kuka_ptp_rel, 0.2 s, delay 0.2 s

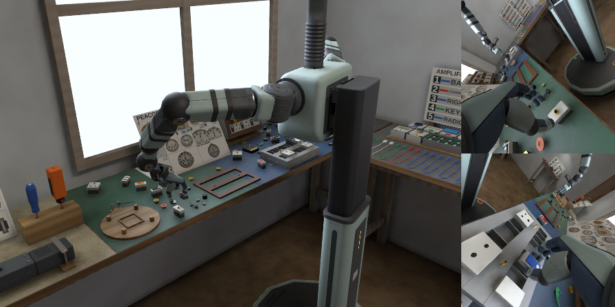R joints 125 58 -16 95 -17 -39 -124, 346 -405 73, 0 1 -100, 22 98 1, 17, tips 13 24 104, 21 53 106, 5 53 105, -8 36 47. L joints 103 57 32 86 28 -45 -154, 402 331 68, 0 0 -100, 19 98 0, 35, tips 12 -16 104, 20 -63 105, 5 -63 105, -8 -34 56. Torso joints 816. Base. Camera -527 1239 800, 55 -73 -40, -80 -59 -2

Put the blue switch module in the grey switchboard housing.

R: GRIP(1.1)
L: GRIP(35.0)
